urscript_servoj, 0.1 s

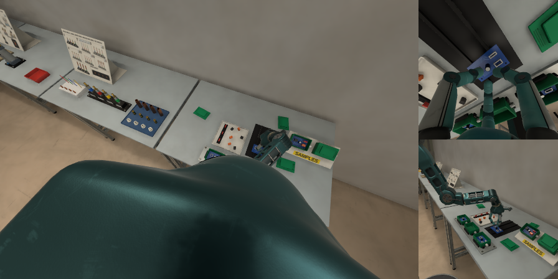R joints 22 18 78 29 -68 131, 518 -128 67, -1 0 -100, -92 -38 1, 21, tips 0 -19 153, 16 9 153, -16 9 152. Torso joints 836. Base. Camera 86 25 859, 39 19 -90, 43 -90 0
servoj([0.3902, 0.3187, 1.3553, 0.5030, -1.1903, 2.2867])
rq_move(218)
set_thumb([0.000, -0.019, 0.153])
set_index([0.016, 0.009, 0.153])
set_middle([-0.016, 0.009, 0.152])
set_torso([0.836])
set_base([0.000, 0.000, 0.0000])

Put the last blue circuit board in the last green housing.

servoj([0.3905, 0.3214, 1.3490, 0.4965, -1.1778, 2.2943])
set_index([0.017, 0.009, 0.153])
set_middle([-0.015, 0.009, 0.152])
